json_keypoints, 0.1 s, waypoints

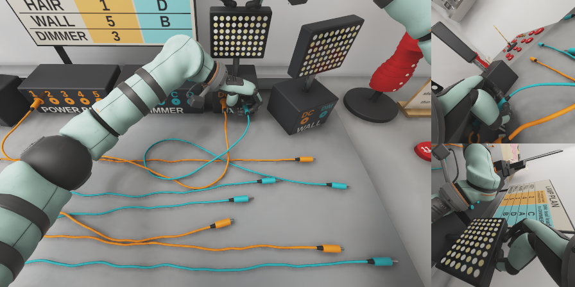R 717 -54 1040, 56 -15 -82, 27 96 1, 8, tips 13 25 90, 15 54 91, 5 37 62. L 621 -81 838, -3 -26 -97, -12 96 -25, 0, tips 16 -29 90, 16 -47 92, 6 -38 53. Base. Head 0 34. Camera 243 -1 1202, 61 0 -79, 0 -100 0
{"right": {"points": [650.5, -36.0, 1138.5, 713.4, -67.2, 1040.1, 720.9, -40.0, 1040.4], "thumb": [13.3, 24.5, 90.1], "index": [14.7, 53.9, 90.9], "middle": [5.2, 36.7, 62.4]}, "left": {"points": [624.9, -50.2, 953.9, 620.1, -71.7, 835.5, 622.6, -91.2, 840.7], "thumb": [16.0, -29.3, 89.7], "index": [15.7, -46.9, 91.6], "middle": [5.7, -37.6, 52.9]}, "base": [0.0, 0.0, 0.000], "head": [-0.002, 0.592]}

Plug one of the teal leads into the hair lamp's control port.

{"right": {"points": [652.0, -36.0, 1133.1, 714.1, -67.8, 1034.4, 721.6, -40.3, 1034.4], "thumb": [17.3, 24.5, 91.1], "index": [14.6, 54.2, 92.2], "middle": [5.2, 36.7, 62.5]}, "left": {"points": [627.6, -51.5, 953.2, 627.0, -72.7, 834.7, 629.1, -92.5, 840.0], "thumb": [18.8, -50.8, 76.4], "index": [19.9, -26.9, 76.6], "middle": [5.7, -37.6, 52.8]}, "base": [0.0, -1.0, 0.000], "head": [-0.005, 0.589]}
